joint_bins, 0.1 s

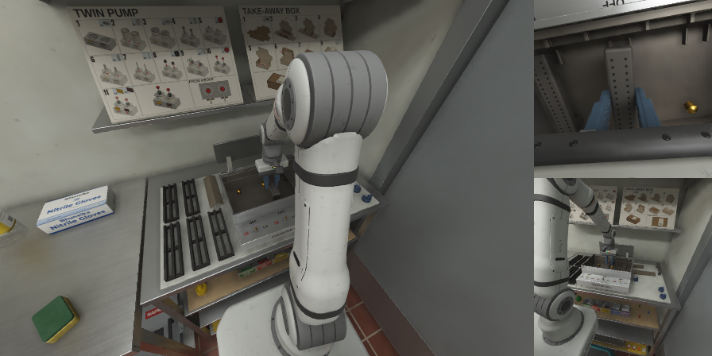R joints 10 13 118 0 49 -8, 483 -77 1020, 0 0 -100, 3 100 0, 30. Torso joints 505. Base. Camera 2 121 1542, 68 -25 -68, -35 -94 0

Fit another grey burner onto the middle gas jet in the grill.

128 128 128 128 128 125 0 128 128 128 128
